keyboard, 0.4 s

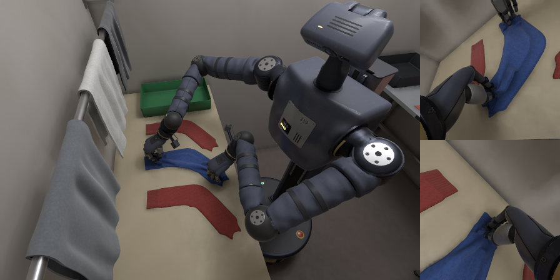R -240 813 574, 0 100 -1, -94 0 -35, 0, tips 15 39 125, 21 52 126, 6 53 126, -12 47 122, -28 49 109. L 26 814 499, 0 100 0, 92 0 38, 0, tips 17 -38 126, 22 -53 126, 9 -52 127, -12 -47 122, -28 -49 109. Base. Camera 1636, 0 76 65, 100 0 0

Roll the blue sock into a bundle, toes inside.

R> a8 f1 s3 z58 thumb -5 -70 20 index 2 54 11 middle -1 44 5 ring -2 37 1 little -1 33 1 L> z80 thumb -6 84 20 index 2 -64 10 middle -1 -58 6 ring -2 -47 1 little 0 -45 -2
